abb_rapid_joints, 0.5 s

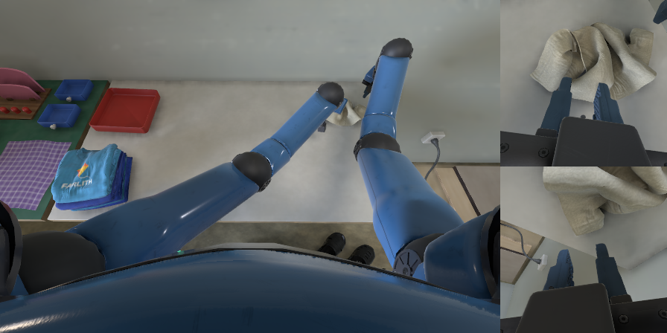R joints 19 51 58 -9 -92 -155, 715 -471 88, 23 -24 -94, 72 70 0, 29. L joints -44 53 46 -8 -57 14, 665 -303 91, 57 -38 -73, -53 -85 2, 29. Torso joints 543. Base. Camera 94 0 670, 47 0 -88, 1 -100 0
T_ROB_R: MoveAbsJ [19.1,51.4,57.6,-8.6,-91.8,-155.0], vmax, fine, tool0;
T_ROB_R: g_MoveTo 29.2;
T_ROB_L: MoveAbsJ [-43.5,53.1,46.1,-8.2,-56.8,13.7], vmax, fine, tool0;
T_ROB_L: g_MoveTo 28.6;
Set_torso [543.2];
Set_base [0.0,0.0,0.0];

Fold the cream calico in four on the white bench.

T_ROB_R: MoveAbsJ [19.1,51.6,58.1,-8.6,-92.4,-155.1], vmax, fine, tool0;
T_ROB_L: MoveAbsJ [-43.5,53.1,46.8,-8.2,-57.4,13.6], vmax, fine, tool0;
Set_torso [506.4];
Set_base [0.0,0.1,0.0];
